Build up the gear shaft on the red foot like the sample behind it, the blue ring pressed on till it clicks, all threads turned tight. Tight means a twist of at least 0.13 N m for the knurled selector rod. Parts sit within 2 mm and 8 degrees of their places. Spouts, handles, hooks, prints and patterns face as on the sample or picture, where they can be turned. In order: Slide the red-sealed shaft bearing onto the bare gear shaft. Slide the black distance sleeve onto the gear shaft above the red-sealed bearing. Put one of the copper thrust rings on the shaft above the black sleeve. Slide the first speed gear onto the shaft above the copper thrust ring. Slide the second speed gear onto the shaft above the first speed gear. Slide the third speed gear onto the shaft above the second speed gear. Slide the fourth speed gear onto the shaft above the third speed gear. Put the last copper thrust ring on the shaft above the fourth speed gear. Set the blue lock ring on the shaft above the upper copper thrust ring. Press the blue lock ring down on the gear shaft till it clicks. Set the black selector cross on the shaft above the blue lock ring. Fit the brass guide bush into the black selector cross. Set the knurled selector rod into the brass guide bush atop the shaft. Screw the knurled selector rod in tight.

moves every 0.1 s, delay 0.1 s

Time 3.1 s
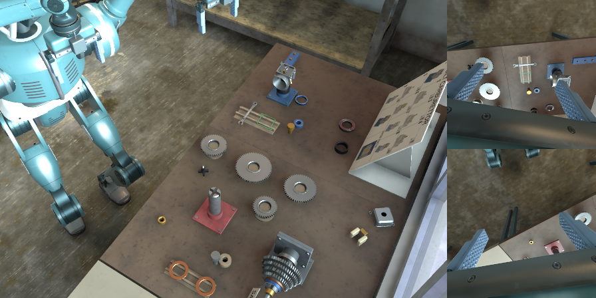C553 R404703464499600501576500565110e333670458 L493706521500600500575500566110e443681569

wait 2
L502499500499499498500
L504497501498497496500
L507494502497495494500
L510492502496493491500e498501510
L513489502494491488500e498502513
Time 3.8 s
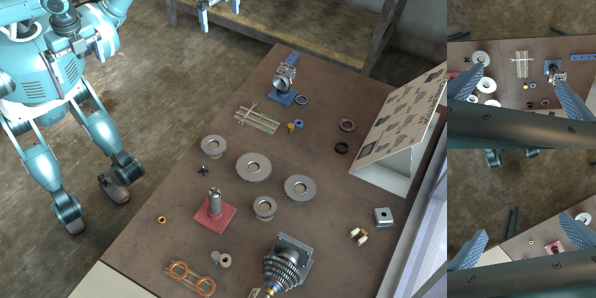C553 R404703464499600501576500565110e333670458 L495704521507600497571497570110e442681570

L516485503492490486500e497502516
L518480504489488484500e495502518
L519475504487487481500e494503521
L519468504484486479500e494505523
L519459505480486477500e494506525
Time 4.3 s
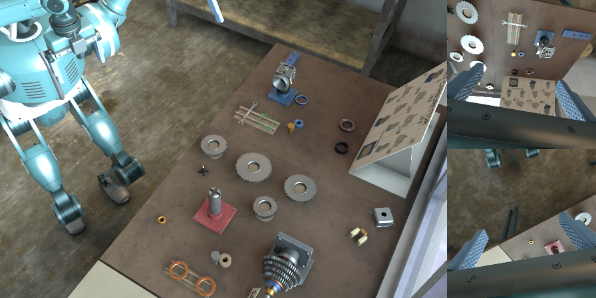C553 R404703464499600501576500565110e333670458 L504694523538591484553493585110e440682579

L518451506477486476500e494508526
L514442508473487474500e493510527
L509438506472489472500e493511526
L505444496478492471500
L502463475491496471500
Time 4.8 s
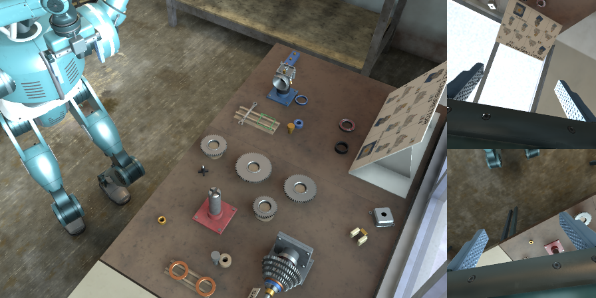C553 R404703464499600501576500565110e333670458 L511665527579550465532515593110e436686592

L500485453503501471500e492489493
L497498443510506470500e492487488
L495500449515510470500e495490490
L494496461518511470500e499495495
L492493467520512469500e501499498
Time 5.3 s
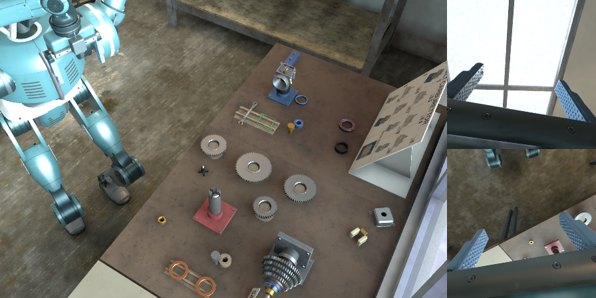C553 R404703464499600501576500565110e333670458 L510658503591506459541484590110e433682590

L487497467521513468500e501501499
L481504464523514469500e501501499
L474512462525516470500e501500499
L469522461527517471500e501500499
L466530463528518471500e503501500
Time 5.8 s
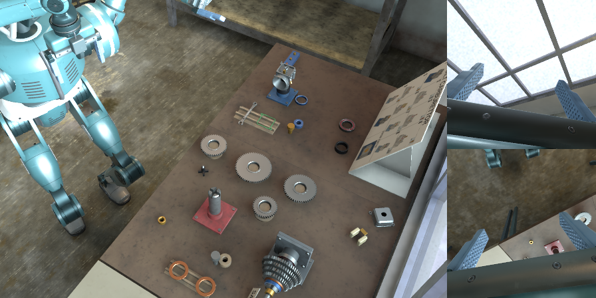C553 R404703464499600501576500565110e333670458 L501660484573482434535427559110e433682589

L466530469527519471500e506505502
L469520479525518469500
L473511489522517466500
L479508496520516464500
L485512502519514465500
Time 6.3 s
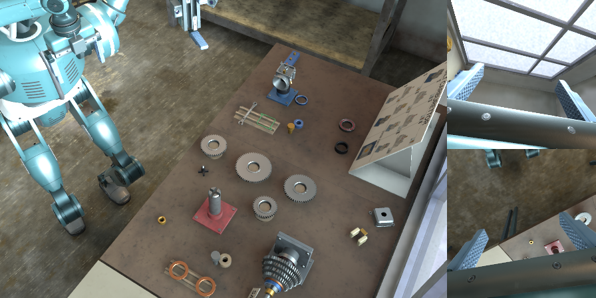C553 R404703464499600501576500565110e333670458 L484671472537488408494401511110e436685591

L491518506519512465500e516523510
L497522510520509466500e516524509
L506528513520506467500e514523508
L512531515520505468500e512522507
L512535516522504472500e511521506
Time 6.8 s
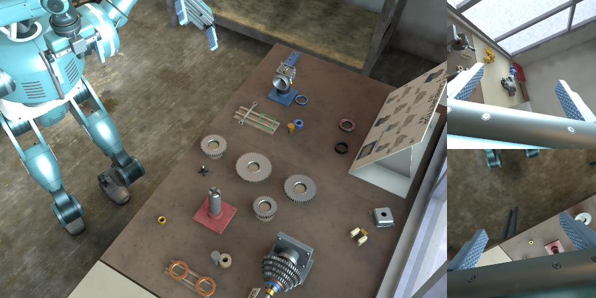C553 R404703464499600501576500565110e333670458 L483683476519508402436425482110e444697596

L506539515525504480500e509514502
L497541512527503490500e505505498
L490541510527501497500e503498495
L488537512526499500500e502496494
L491532516525497501500e501495494
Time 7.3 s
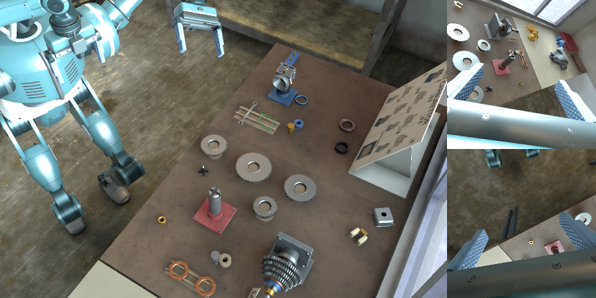C553 R404703464499600501576500565110e333670458 L483704483518547414419457459110e448703597

L494528518523495500500e501495494
L497524519521493499500e501496494
L500519521519493499500e501497495
L502515521517493499500e501497495
L502511520515492498500e501496495
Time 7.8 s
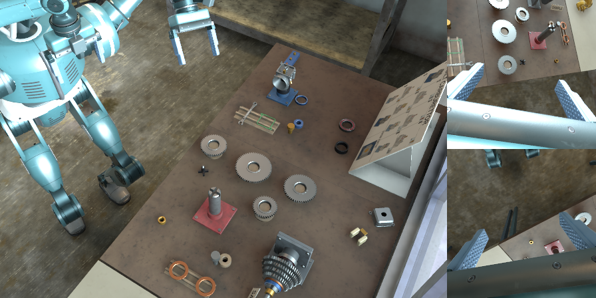C553 R404703464499600501576500565110e333670458 L481717493526576441425478438110e449701594

L502509518513492498500e501497496
L502506516511493498500e501498496
L503504514509494498500e501498497
L502503512508495498500e501499498
L502502510506495498500e500499498
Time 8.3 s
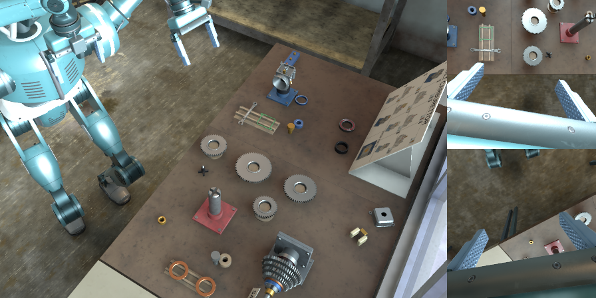C553 R404703464499600501576500565110e333670458 L482721503536586463434496425110e450700592

L501501508504496499500e500499499
L501500505503498499500e500499499
hold
hold
hold
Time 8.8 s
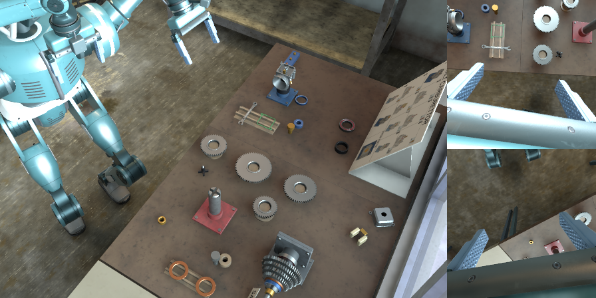C553 R404703464499600501576500565110e333670458 L482721505539587469437500422110e450700591

L500500500
B506501497
B517503493
B531505488
B542506483
B551507479
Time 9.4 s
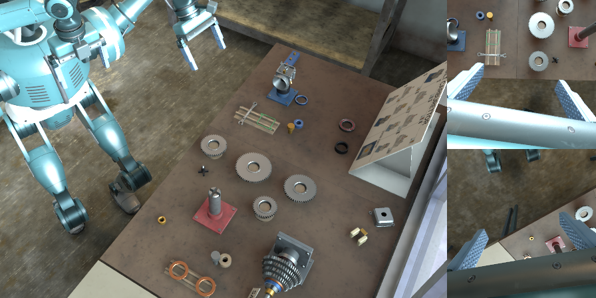C553 R409703457500600500577500563110e337670454 L488721496538587467435500424110e456700585

B558508476
B562509474
B564509473
B564509474
B561509475
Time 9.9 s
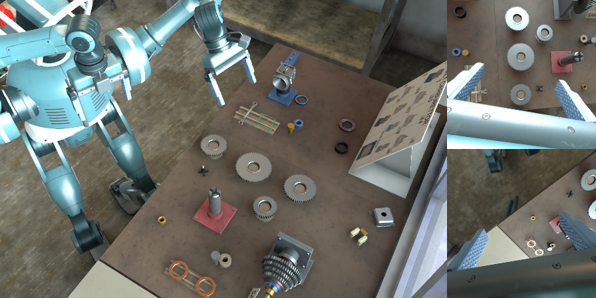C553 R427703429500600501583500556110e353670434 L509721460535587464428500430110e484700554

B555508477
B547507480
B537505485
B525504490
B512502494
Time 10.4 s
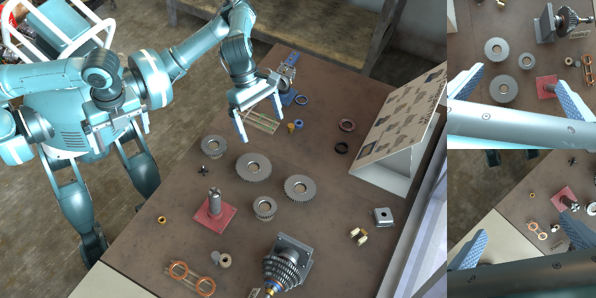C553 R439703406499600501587500550110e367670415 L523721431532587462423500436110e507700524

hold
hold
hold
hold
hold
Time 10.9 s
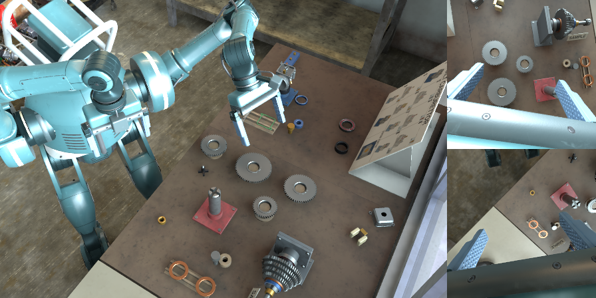C553 R439703405500600501587500549110e368670413 L523721429532587462423500436110e509700520

hold
R500500500500523500460 L507505506500500500460
R500500500500546500460e500499504 L515511512500501500460
R501500501500556500460e500500501 L525518521499502500463
R501501499500553500466e500501497 L532522527
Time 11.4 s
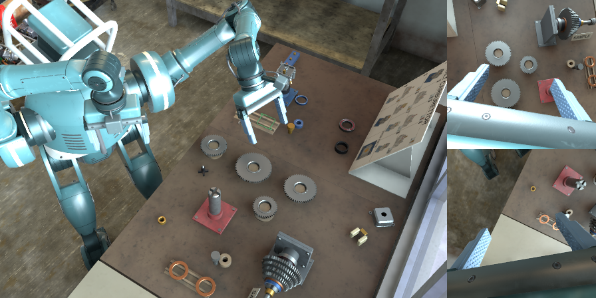C553 R439703405500600501600500508096e368670414 L528724432531587461422500437090e510703522

R502507496501536499500 L536525530500502499500
R505514493502519498500 L537525530500502499500
R508524489502514496500 L537526530500502499500
R511531486503515495500e494508479 L537526531500502500500
R512535483504516494500 L537526532500502500500
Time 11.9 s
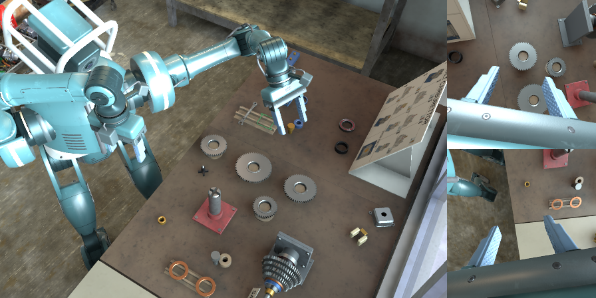C553 R442713400505600503589497454066e367671408 L548739450530586458419500441067e516737531

R513536482504517493500 L537526531500502499500
R513535484503517493500e496509481 L538526531500502499500e496541498
R513535484503517494500e498511480 L538525532500501499500e494531500
R513535483503517494500 L537525532500501499500
R513535482503517494500 L537525531500502499500
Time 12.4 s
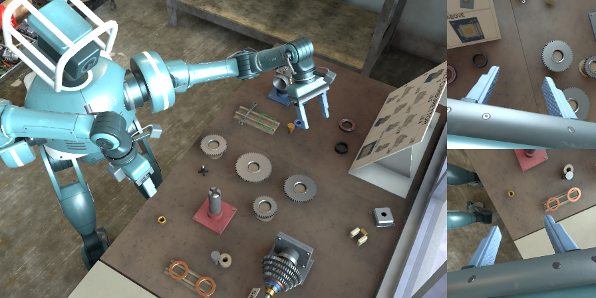C553 R449730392517598506571492430066e365676400 L566752465529585456417500444067e515756530

R513535482504517493500 L537526531500502499500
R513536482504517493500 L538525531500502499500
R513535482503517494500e506507493 L538525532500502499500
R513535483503517494500 L537525532499502499500
R513535483503517494500e506513488 L537526531
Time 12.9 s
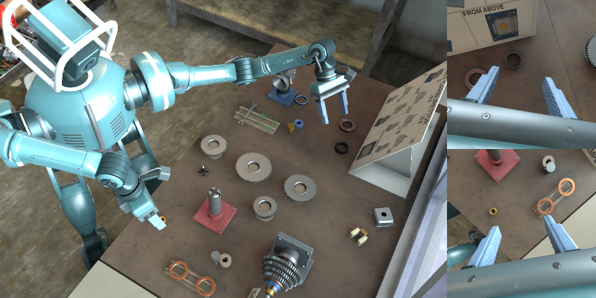C553 R456749382529595505544491411066e367680393 L585766481527585454415500448067e513762530

R512535482503517494500e506516485 L537526530500501499500
R512535481503518493500e506517484 L535527527500502499500
R513535482504517493500e508517486 L530529524500502499500
R513535482504517494500e510519486 L520527517
R513535481503517494500e510521486 L510522509
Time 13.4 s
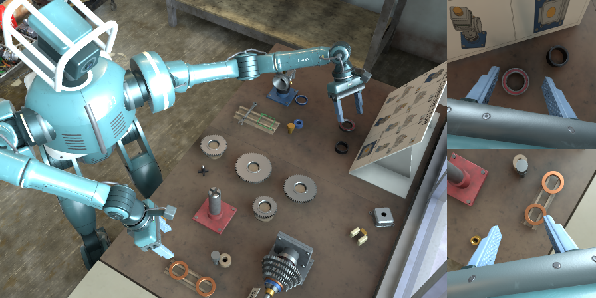C553 R463769373541591500513494401066e371689386 L602782496526584453413499451067e515756529

R512534482503517494500e510522486 L504513503
R511533483503516494500e510522488
R509526486503513495500e508518491
R507518490502510496500e506514494
R504509495
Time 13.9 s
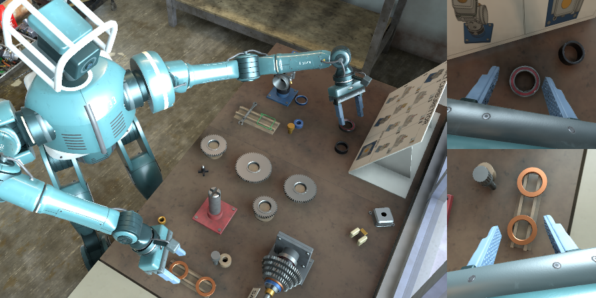C553 R468785364548587492485500401066e376700379 L604786497527584453413500451067e516756528

hold
hold
hold
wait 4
L497505497499500500500
L494510495
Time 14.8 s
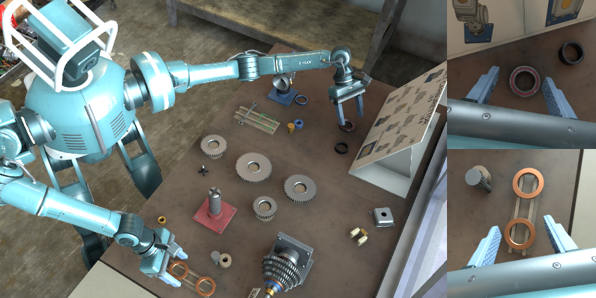C553 R469787364549587491482500402066e377702379 L604786497527584453413500451067e516756528

L494519497
R502501501 L498526499
L504505501500500501500
hold
L503505501499500502500
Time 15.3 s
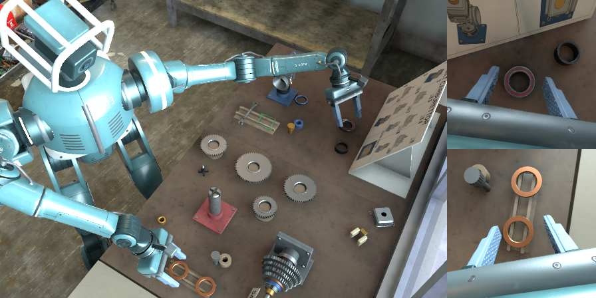C553 R468787363550586491482500402066e377702379 L602786495529583453413503451067e514760529

hold
hold
L503505501
L502502501
L501499500500500500500
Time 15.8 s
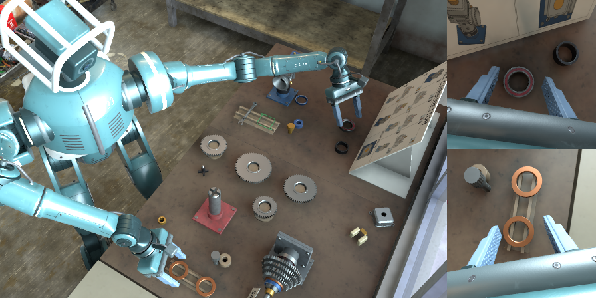C553 R468787364550586491482500402066e377702379 L602786495529583452413502451067e514759529

L499497500
hold
L501502501
hold
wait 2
Le499497503
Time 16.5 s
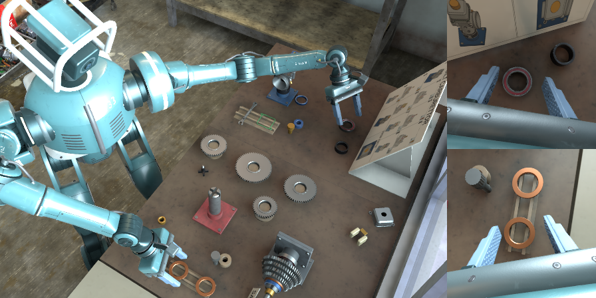C553 R468787364549587491482500402066e377702379 L601784495529583452413502451067e514760530

Le499492507
L501501500e498489509
Le499488508
Le500489506
L500501500e499490506
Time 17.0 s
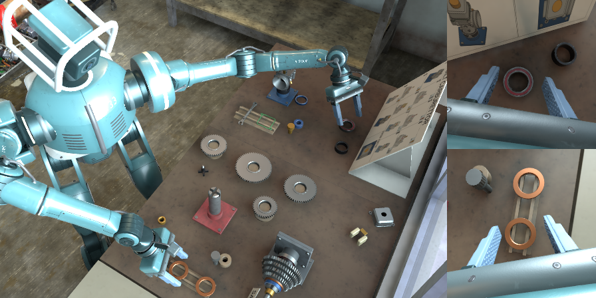C553 R469787364549587491482500402066e377702379 L601784495529583452413502451067e514756533

Le499490506
Le499491505
L500500499e499492504
Le500492503
hold
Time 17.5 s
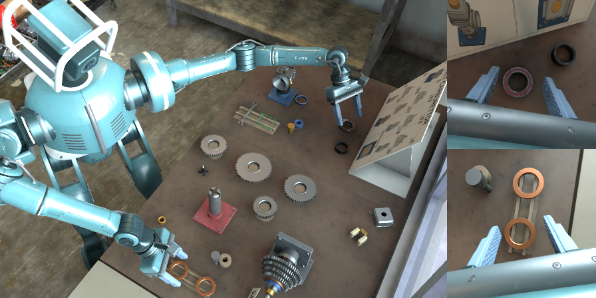C553 R469787364549587491482500402066e377702379 L601784495529583452413502451067e513750536

hold
hold
L500508502500500501500
L501515503500500502500
L501519502500500502500
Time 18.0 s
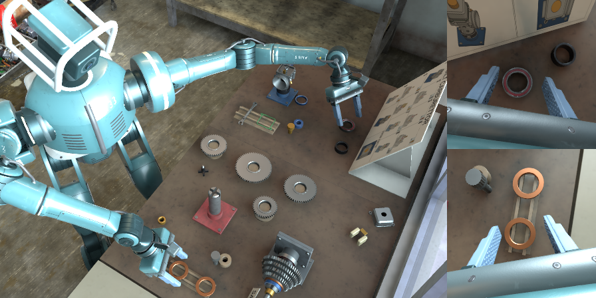C553 R469787364549587491482500402066e377702379 L601785495528583452413502451067e513749536

L500518501
L500515501
L500512501
hold
hold
